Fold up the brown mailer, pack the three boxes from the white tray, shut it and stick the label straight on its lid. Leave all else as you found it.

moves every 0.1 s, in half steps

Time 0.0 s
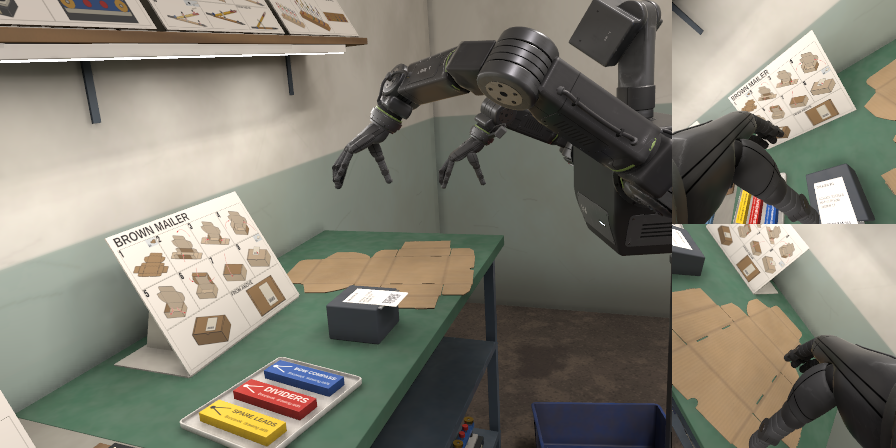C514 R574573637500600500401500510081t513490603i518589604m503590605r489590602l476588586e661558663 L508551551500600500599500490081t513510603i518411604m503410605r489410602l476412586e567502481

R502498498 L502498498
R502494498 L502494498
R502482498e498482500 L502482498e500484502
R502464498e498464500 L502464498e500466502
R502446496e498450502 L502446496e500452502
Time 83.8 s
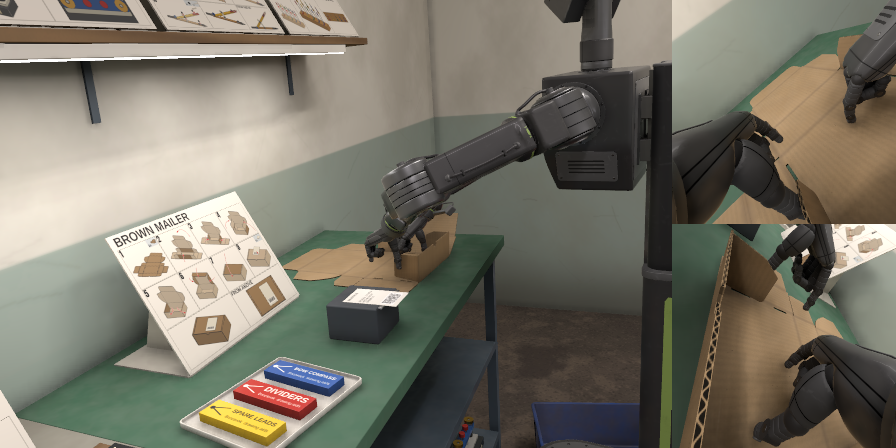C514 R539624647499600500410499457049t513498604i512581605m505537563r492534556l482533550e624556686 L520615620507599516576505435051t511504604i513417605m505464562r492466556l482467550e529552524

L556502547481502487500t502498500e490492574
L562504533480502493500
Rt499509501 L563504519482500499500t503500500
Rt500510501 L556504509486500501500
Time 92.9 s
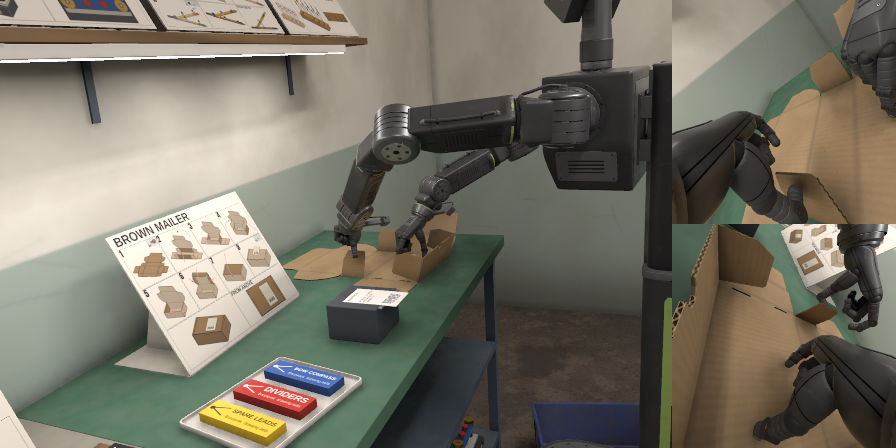C514 R539624648500600500410500457048t513498604i513581604m505537563r492534556l482533550e623556686 L498611636492597523514523404033t513492591i513430592m505463563r492466556l483467550e526529552

L479462443494500490500
L493478442494500492500
L505490428494502492500
L510494408494502492500
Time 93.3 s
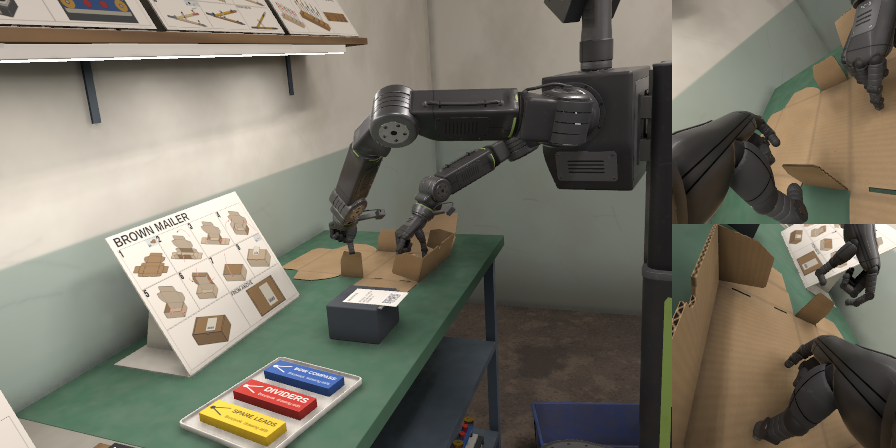C514 R539624648500600500410500457048t513498604i513581605m505537563r492534556l482533550e623556686 L497607627496598520515520403032t513491591i513430592m505463563r492466556l483467550e525520547

L513498395494502490500
R504532498 L511508386
R504534498 L508518384496502494500
L503532386
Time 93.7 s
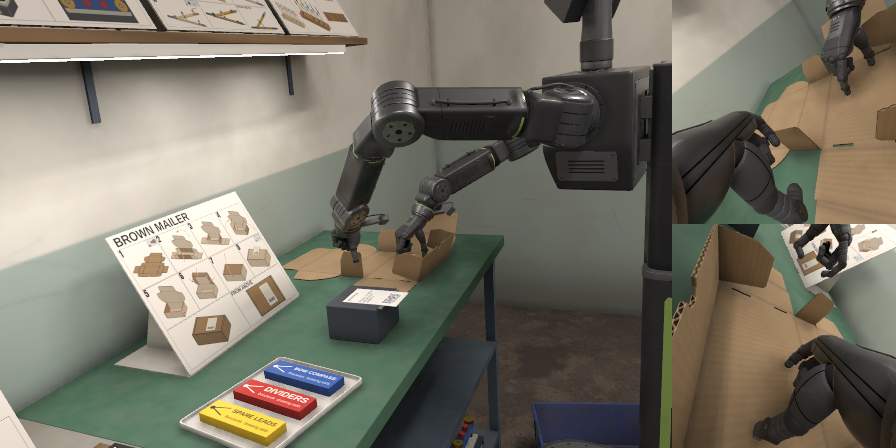C514 R539624648500600500410500457048t513498604i513581605m505537563r492534556l482533550e623556686 L499608609500598518515518403032t513491591i513430592m505463563r492466556l483467550e525518532

R504536500 L497544390e508534406
L493556402e510548418
L486566417e509560434
Re500516492 L483566437498500498500e510560456
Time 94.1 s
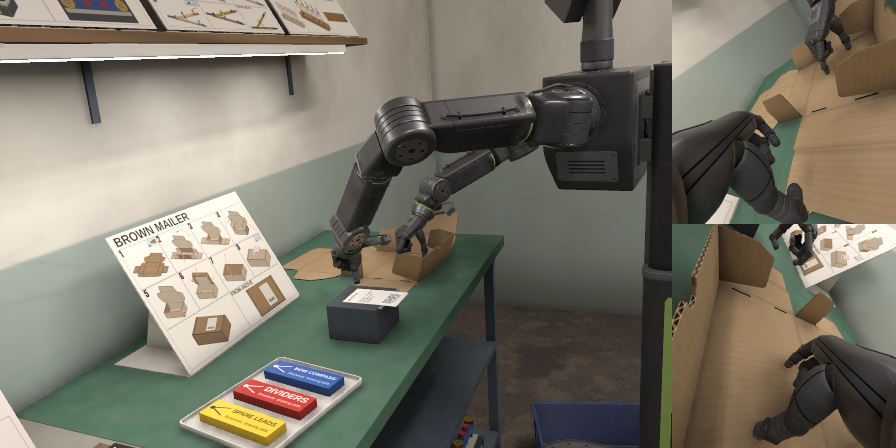C514 R539624648500600500410500457048t513498604i513581605m505537563r492534556l482533550e623556686 L498617591501598518514517403032t513491591i513430592m505463563r492466556l483467550e526525518

L484558457e505552478
L487548477
Ri502489501 L494544492
L500536506
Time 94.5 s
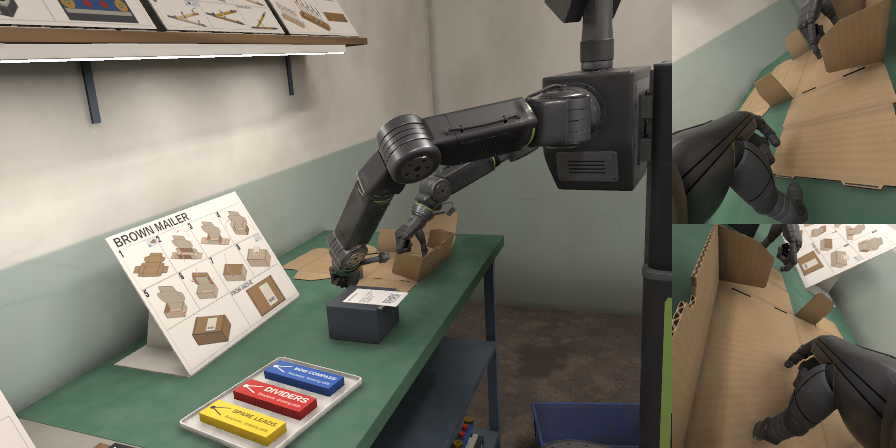C514 R539624648500600500410500457048t513498604i513581605m505537563r492534556l482533550e624556686 L497625587502598517514517402032t513491591i513430592m505463563r492466556l483467550e527532515

L505524514
L507514520
L509506522
L509504520
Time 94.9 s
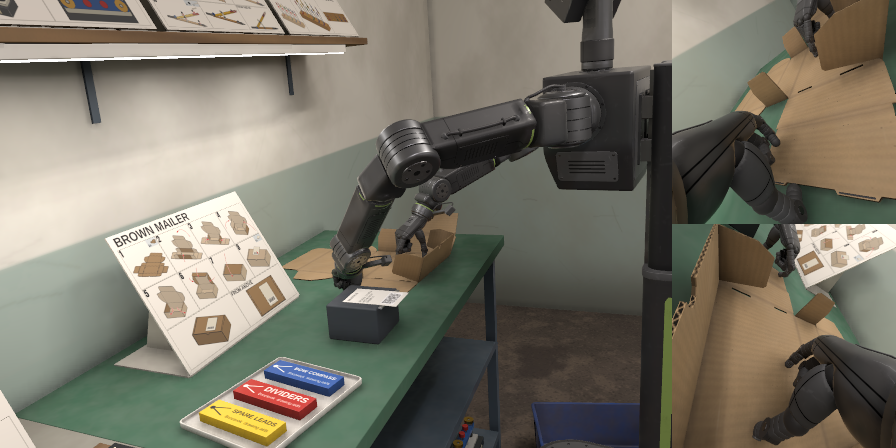C514 R539624648500600500410500457048t513498604i512581604m505537563r492534556l482533550e623556686 L498626590501599517514517402032t512491591i513430592m505463563r492466556l483467550e527535517

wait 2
Ri503489502 Lt501499500
hold
Lt502498500
hold
L502502510
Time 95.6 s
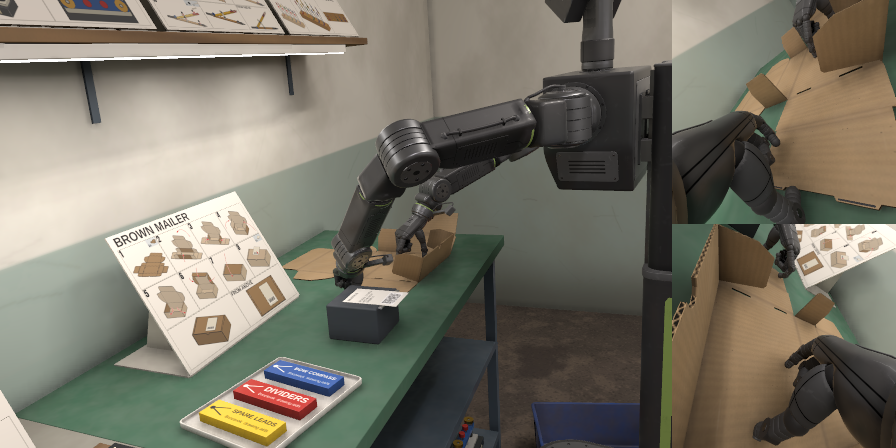C514 R539624648499600500410500457048t513498604i512581605m505537563r492534556l482533550e623556686 L499626590501599517514516402033t510492591i513430592m505463563r492466556l483467550e527534517

L503498514t503498500
L505492516t504497499
L505488518
L505486518
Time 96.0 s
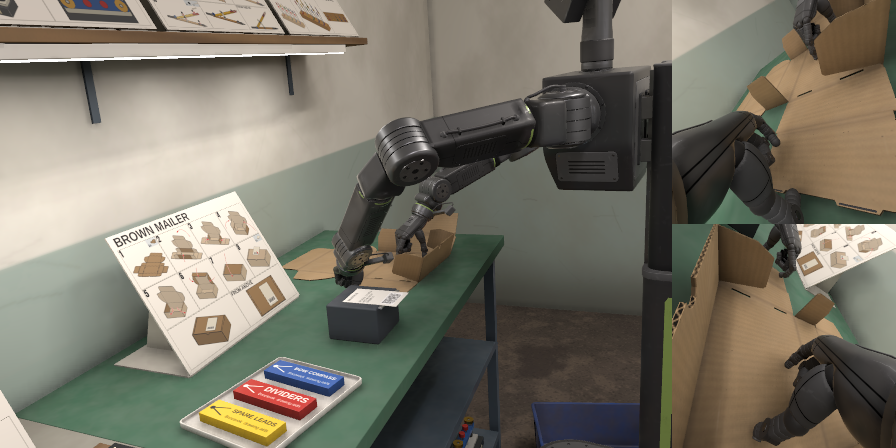C514 R538624648499600500410499457049t513497604i512580605m505537563r492534556l482533550e624556686 L499625591501599517514516402034t509494592i513430592m505463563r492466556l483467550e526533517

L507484520t507495498
L507480520t508494497
L509476522
Ri503491501 L511472527t509493496
